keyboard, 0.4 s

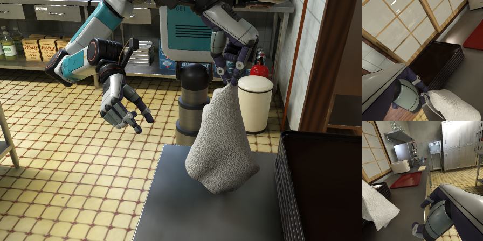R -86 385 638, 70 64 -32, -37 -6 -93, 19, tips 15 21 122, 15 74 123, 6 36 87, -9 32 79, -18 32 71. L 97 251 585, 0 100 0, -92 0 39, 0, tips 14 -39 122, 21 -55 121, 6 -34 79, -9 -30 71, -17 -31 63. Camera 1321, 0 51 86, 100 0 0

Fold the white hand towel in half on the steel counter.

R> w1 L> a1 w2
